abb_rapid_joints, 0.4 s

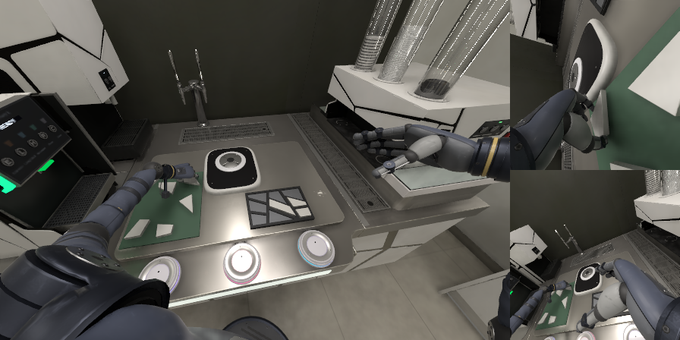R joints 47 29 -10 120 -99 84 -114, 469 -73 1383, -23 85 -47, 97 25 -2, 96, tips 15 -12 123, 21 106 124, 4 106 125, -13 107 122, -28 104 102. L joints 11 52 -3 65 82 -43 -87, 551 579 956, 36 36 -86, -71 70 0, 35, tips 15 -12 124, 15 -80 126, 7 -44 69, -9 -40 61, -21 -40 55. Torso joints 879. Camera 126 33 1595, 67 28 -69, 39 -92 0
T_ROB_R: MoveAbsJ [47.3,29.3,-10.5,119.9,-99.0,83.8,-113.9], vmax, fine, tool0;
T_ROB_R: g_MoveTo 96.0;
T_ROB_R: Set_thumb [15.0,-12.0,123.1];
T_ROB_R: Set_index [21.1,105.6,124.2];
T_ROB_R: Set_middle [3.9,106.2,125.3];
T_ROB_R: Set_ring [-12.5,106.7,121.6];
T_ROB_R: Set_little [-28.1,104.3,102.2];
T_ROB_L: MoveAbsJ [10.8,51.9,-3.3,65.1,82.0,-43.4,-87.4], vmax, fine, tool0;
T_ROB_L: g_MoveTo 34.6;
T_ROB_L: Set_thumb [14.9,-12.3,124.4];
T_ROB_L: Set_index [14.7,-80.0,125.5];
T_ROB_L: Set_middle [6.7,-43.9,68.9];
T_ROB_L: Set_ring [-9.4,-40.1,60.9];
T_ROB_L: Set_little [-20.6,-39.8,55.1];
Set_torso [879.4];

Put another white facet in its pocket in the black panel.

T_ROB_L: MoveAbsJ [10.3,53.4,-2.9,67.4,81.5,-44.2,-84.8], vmax, fine, tool0;
T_ROB_L: g_MoveTo 19.9;
T_ROB_L: Set_thumb [15.9,-25.1,123.3];
T_ROB_L: Set_index [15.8,-66.4,124.2];
T_ROB_L: Set_middle [6.7,-43.9,64.5];
T_ROB_L: Set_ring [-10.0,-40.6,57.6];
T_ROB_L: Set_little [-20.7,-39.9,52.7];
